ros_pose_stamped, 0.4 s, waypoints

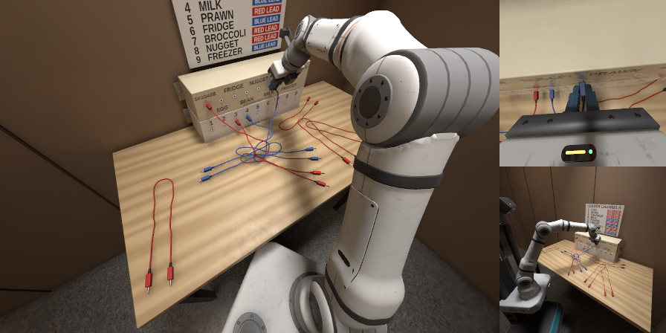R 619 381 175, 30 48 -82, 84 -54 -1, 11. Base. Head 26 52. Camera -10 181 491, 56 27 -78, 43 -90 0
pose: {position: {x: 0.6191, y: 0.3807, z: 0.1752}, orientation: {x: -0.839, y: -0.455, z: -0.259, w: 0.146}}
gripper: {position: 0.0108}
base: {forward: 0.0000, left: 0.0000, turn_left: 0.000}
head: {pan: 0.450, tilt: 0.902}

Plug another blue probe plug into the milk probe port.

pose: {position: {x: 0.6216, y: 0.3843, z: 0.1740}, orientation: {x: -0.838, y: -0.454, z: -0.264, w: 0.149}}
gripper: {position: 0.0000}
base: {forward: 0.0013, left: 0.0000, turn_left: 0.000}
head: {pan: 0.449, tilt: 0.902}
